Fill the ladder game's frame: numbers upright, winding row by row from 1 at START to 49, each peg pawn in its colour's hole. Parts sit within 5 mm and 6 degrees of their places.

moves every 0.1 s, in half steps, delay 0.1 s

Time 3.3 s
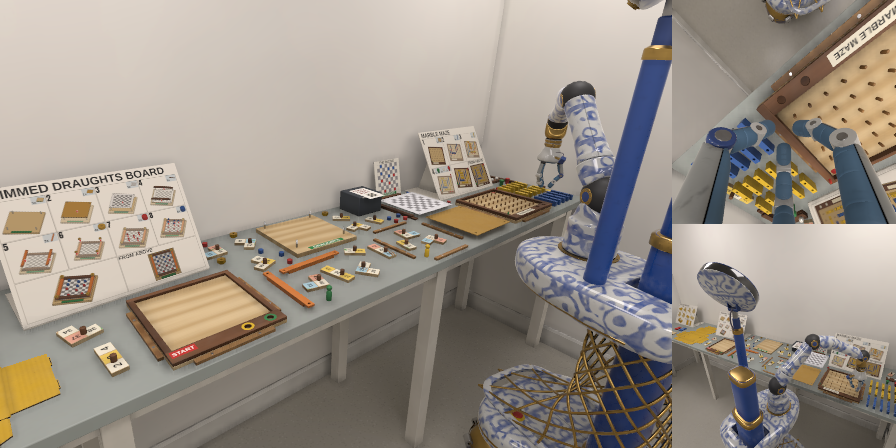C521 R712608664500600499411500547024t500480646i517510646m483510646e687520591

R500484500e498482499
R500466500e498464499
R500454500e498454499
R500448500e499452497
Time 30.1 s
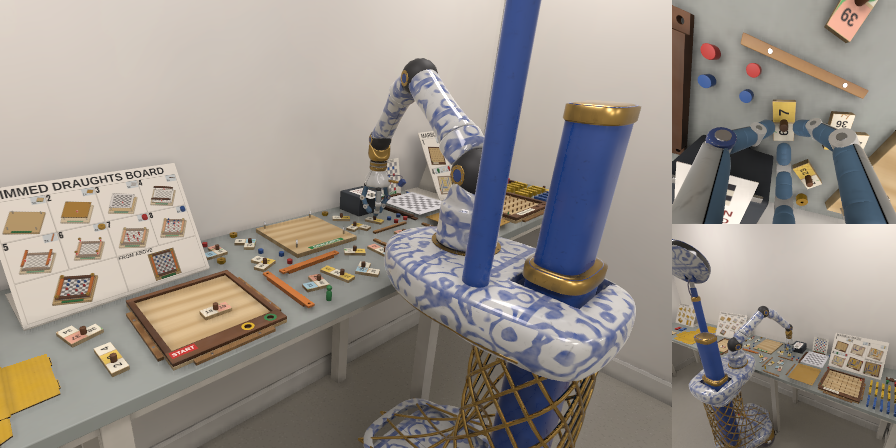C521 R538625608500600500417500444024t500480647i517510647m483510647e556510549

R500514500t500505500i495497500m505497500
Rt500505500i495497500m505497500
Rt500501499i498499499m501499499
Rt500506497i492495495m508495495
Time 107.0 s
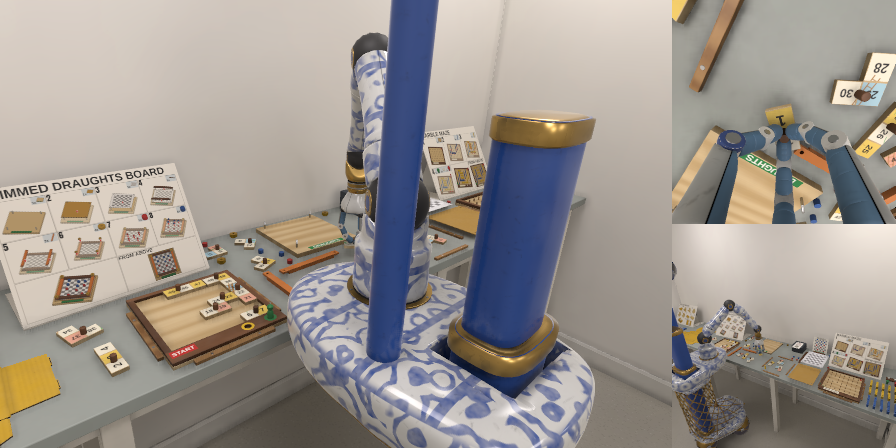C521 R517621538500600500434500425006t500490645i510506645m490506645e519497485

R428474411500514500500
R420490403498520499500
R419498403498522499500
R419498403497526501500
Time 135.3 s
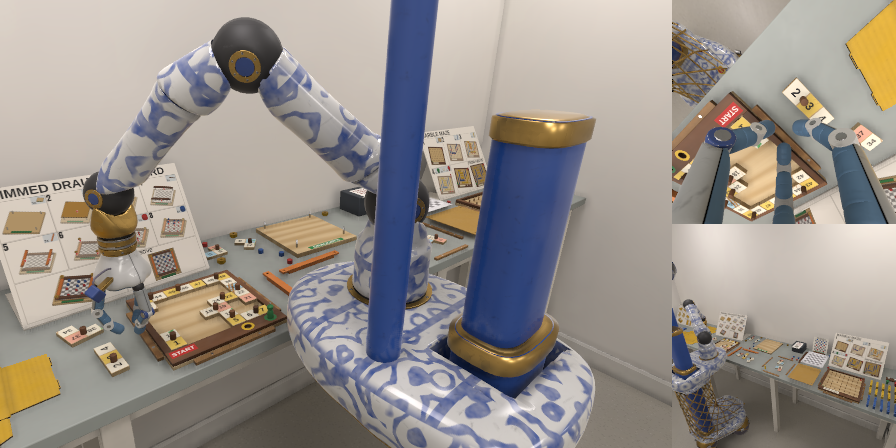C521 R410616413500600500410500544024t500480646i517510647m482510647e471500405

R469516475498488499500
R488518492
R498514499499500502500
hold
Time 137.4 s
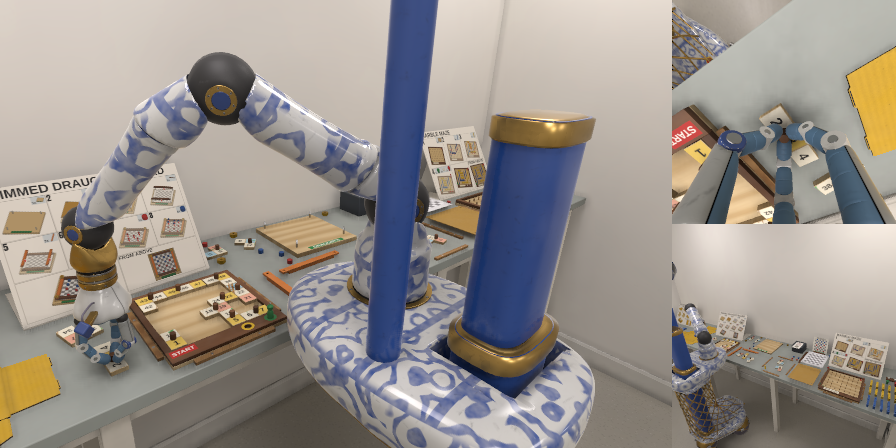C521 R403629408500600500405500532006t500489646i510506646m490506646e463511404

R502464501500504500500m513492492
R514448508500518500500t500509495i488493493m512493493
R528442517500538500500i489494493e536458492
R539454522500556500500t500508496i489494494m511493494e538462488
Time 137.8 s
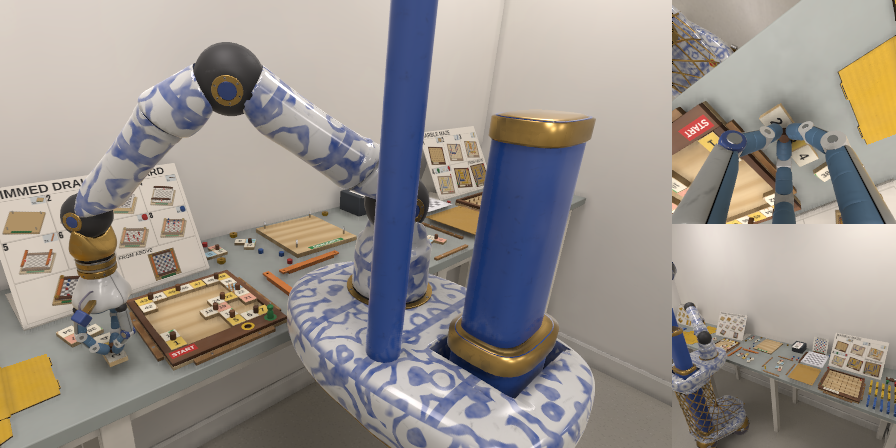C521 R405622408500600500407500537006t500489646i510506646m490506646e466506404

R543472526498568499500m511494494e533470490
R546486529499574497500
R549492528501576498500
R549496528501574498500
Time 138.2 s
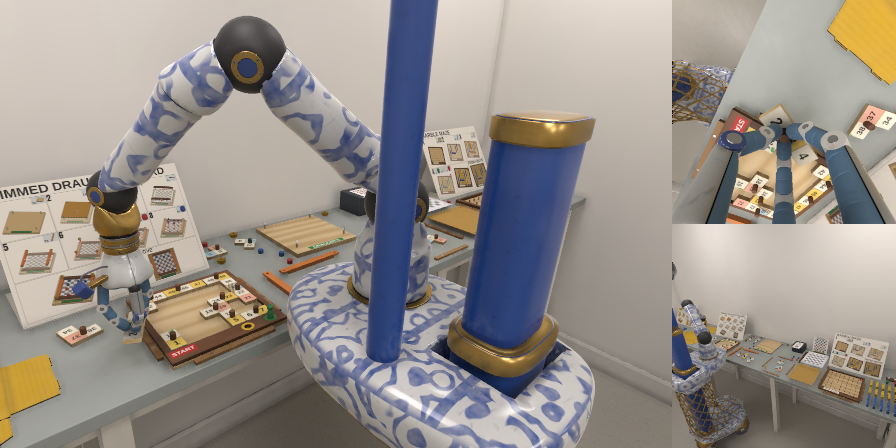C521 R413615414500600499435501576007t500489646i510506646m490506646e473499402

R551498529501574498500
R550500531501574498500i490494494
R550504531499576497500
R549506528499572497500
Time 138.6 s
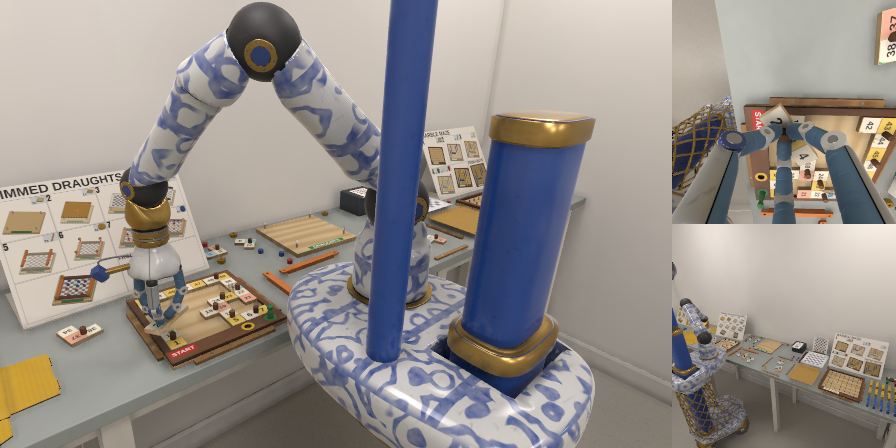C521 R425615421500600499493501600007t500489646i510506646m490506646e479494401

R548510530501566498500m510494494
R545524527501550498500
R535536520501528498500e487510499
R519534511501512498500e482514496
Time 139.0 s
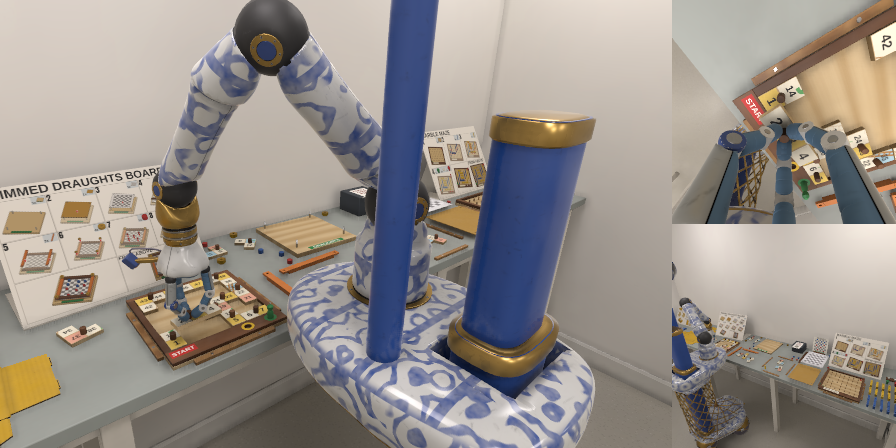C521 R434617427501600498533502595007t500489646i510506646m490506646e480494402

R507526503e485512500
R502514501e491508500
hold
R498500499
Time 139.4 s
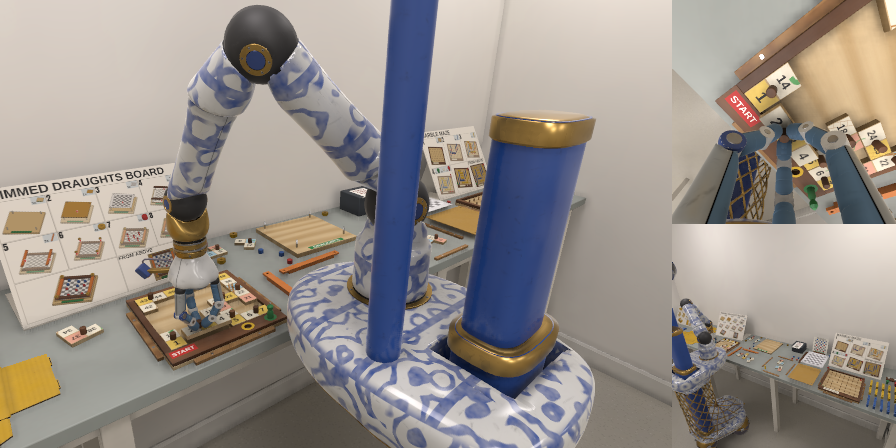C521 R437623428501600498538501593007t500489646i510506646m490506646e477496402

hold
R500500500
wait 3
R502502501
R502504501
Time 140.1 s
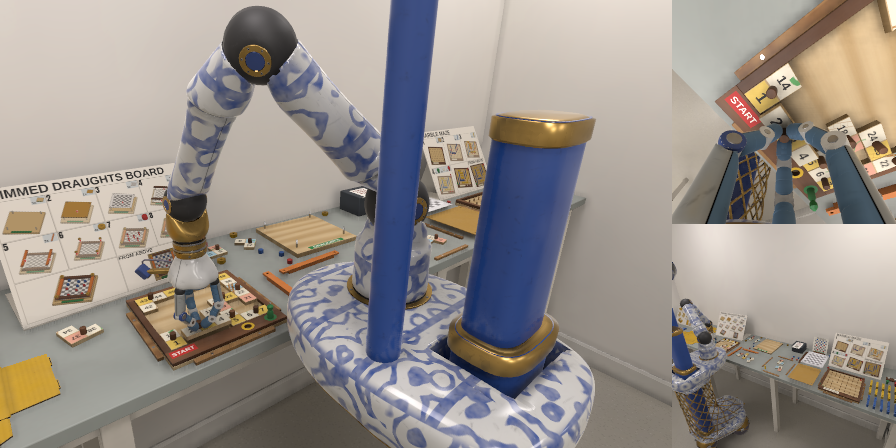C521 R436624428501600498537501593007t500489646i510506646m490506646e477496401

R502506501
R502506501
R500506500
R500506500
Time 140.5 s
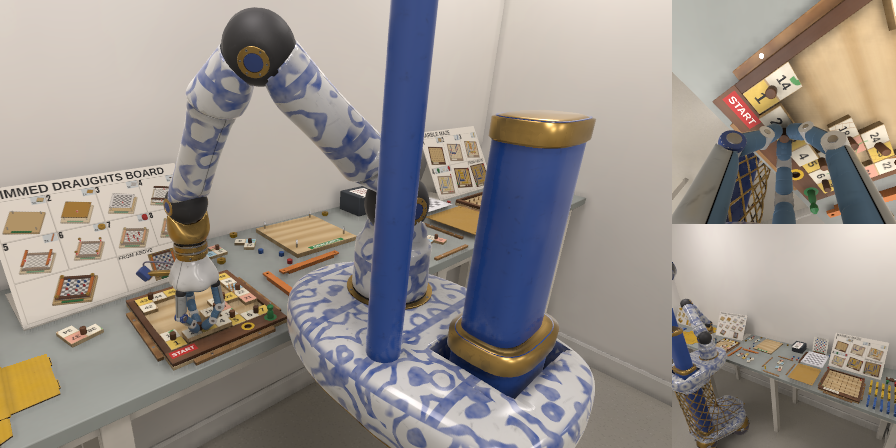C521 R437625428501600498537501593007t500489646i510506646m490506646e476497402

R502508501
R503508499
R503506499
R503506499
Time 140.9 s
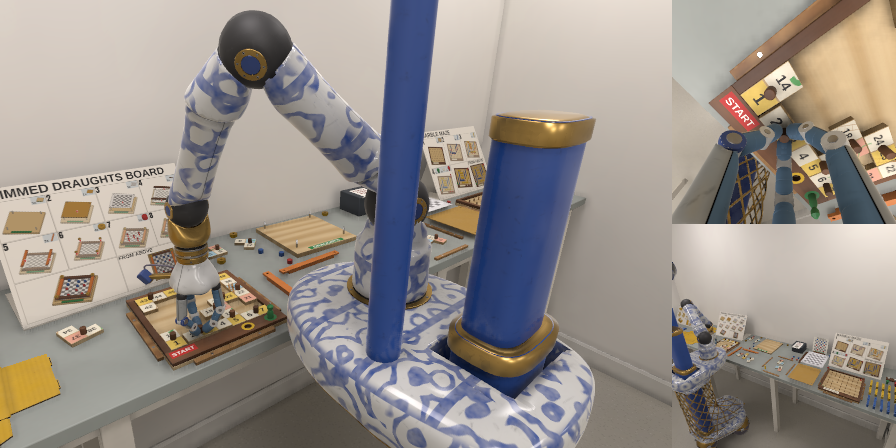C521 R437626428501600498537501593007t500489646i510506646m490506646e475498402

hold
R500500500
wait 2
Rt500504498i495497497m506497497
Rt500501500i499500500m501500500
Rt500499500i501500500m499500500
Rt500498500i501501500m499501500
Rt500498500i502501500m498501500
Rt500497500i502501500m498501500
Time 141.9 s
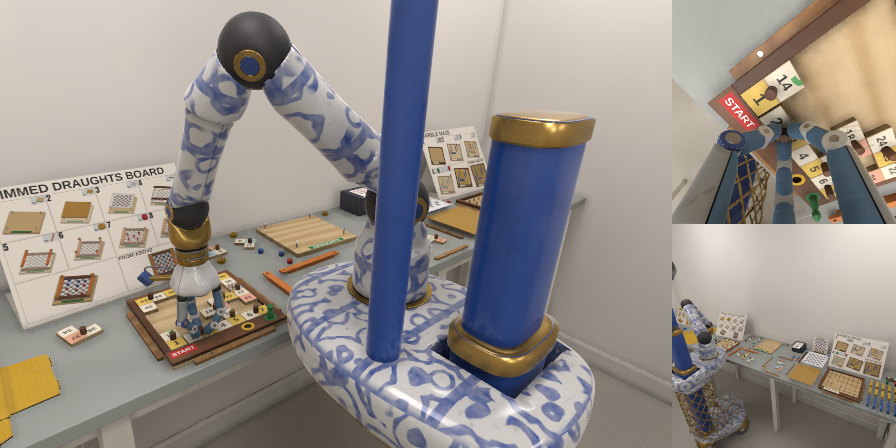C521 R437627428501600498537501593012t500487646i512507646m488507646e474498402

Ri502501500m498501500
hold
Rt500498500
hold
R500490500t500494500i504502500m496502500
R500472500t500495500
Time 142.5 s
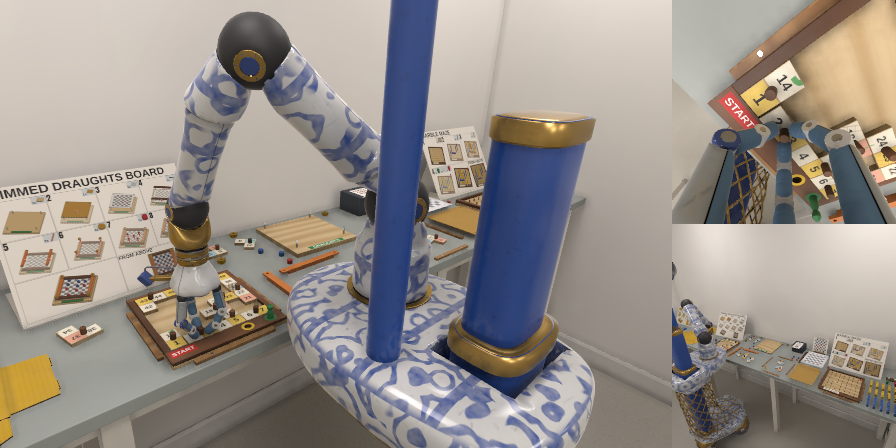C521 R437627428501600498537501593015t500484646i513508646m486508646e474498402

R500458515
R498452543
R495460575500496500500
R493476604500490500500
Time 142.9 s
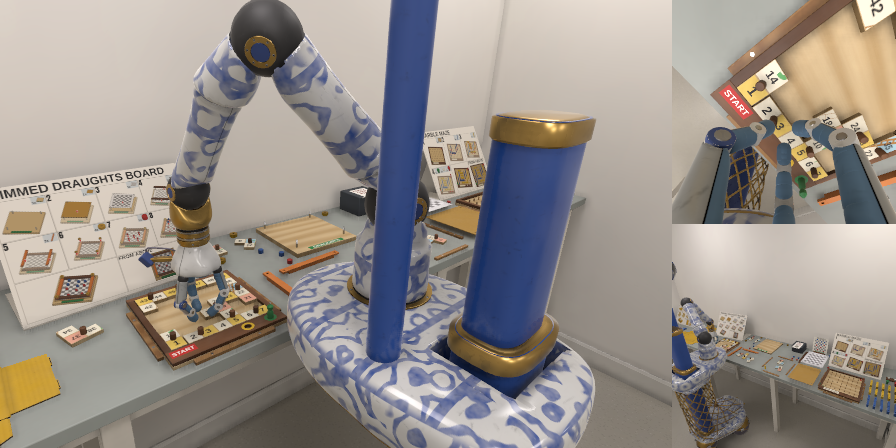C521 R437618434501600498537501593024t500479646i517510646m483510646e479494404

R492488621500478500500
R493496624500462500500e468512571
R494500622502450501500
R495500620502446501500
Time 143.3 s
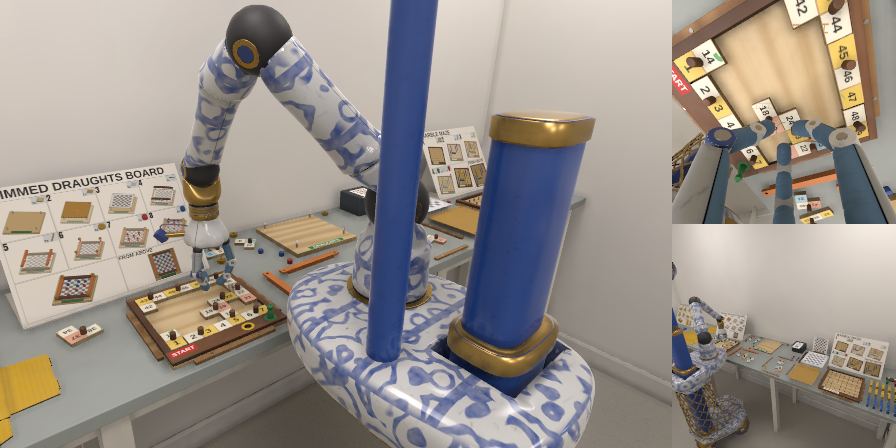C521 R434616463501600498511502599024t500479646i517510646m483510646e472495422

R495500620502446501500
R493500619501446503500
R491500619501444503500
R491500619502444501500
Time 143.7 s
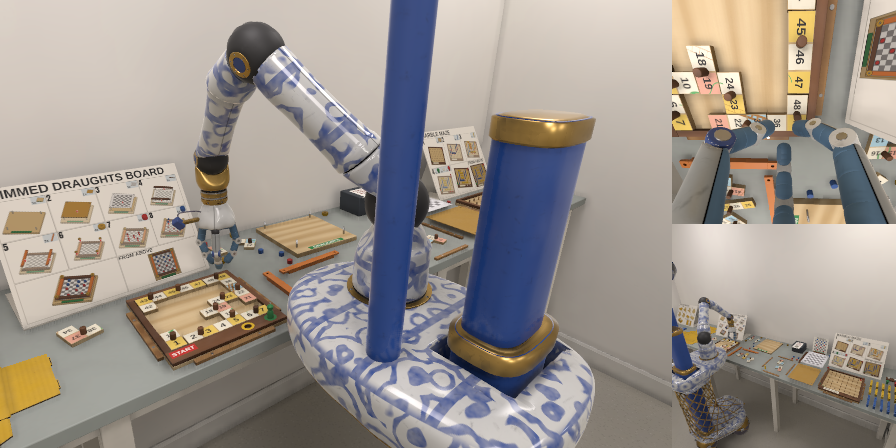C521 R433616486501600499476501597024t500479646i517510646m483510646e469499436

R491500619502446501500
R488500620501444503500e495544581
R482500619501448503500
R471500614502458501500
